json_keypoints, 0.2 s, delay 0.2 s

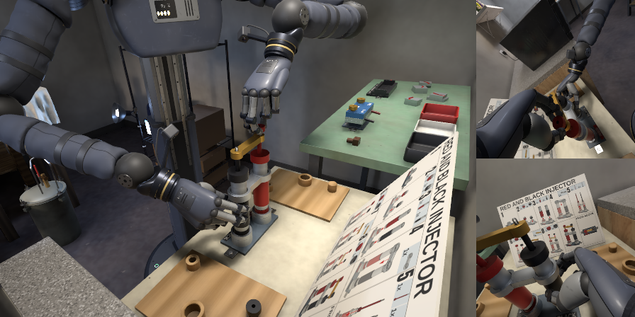R 461 -40 106, -3 82 -58, 100 4 0, 30, tips 15 26 124, 23 71 125, 5 70 124, -10 40 61, -21 40 56. L 424 45 258, 0 1 -100, -43 90 0, 18, tips 16 -30 124, 25 -63 125, 6 -62 125, -10 -43 56, -22 -42 51. Base. Camera 883 -253 475, -78 41 -47, 49 87 -6
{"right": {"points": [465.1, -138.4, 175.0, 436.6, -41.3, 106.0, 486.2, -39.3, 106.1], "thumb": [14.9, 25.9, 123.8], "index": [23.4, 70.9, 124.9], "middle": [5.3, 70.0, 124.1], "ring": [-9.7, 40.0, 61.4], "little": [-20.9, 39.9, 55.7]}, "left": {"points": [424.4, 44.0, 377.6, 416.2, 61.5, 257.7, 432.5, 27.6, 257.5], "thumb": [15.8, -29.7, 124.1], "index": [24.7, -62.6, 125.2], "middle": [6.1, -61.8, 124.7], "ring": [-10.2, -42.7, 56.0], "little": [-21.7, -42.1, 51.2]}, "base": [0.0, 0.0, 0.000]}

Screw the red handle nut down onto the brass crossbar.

{"right": {"points": [465.8, -138.5, 172.5, 444.4, -41.2, 103.4, 479.4, -39.8, 103.4], "thumb": [18.9, 61.8, 108.8], "index": [21.0, 49.4, 119.0], "middle": [5.3, 51.7, 117.8], "ring": [-9.7, 40.0, 58.5], "little": [-20.8, 40.1, 53.3]}, "left": {"points": [427.3, 45.2, 374.7, 430.8, 56.3, 254.7, 424.3, 33.9, 254.7], "thumb": [16.8, -47.0, 119.1], "index": [22.1, -52.1, 121.9], "middle": [5.8, -53.2, 121.4], "ring": [-10.3, -42.9, 55.7], "little": [-21.9, -42.0, 51.5]}}
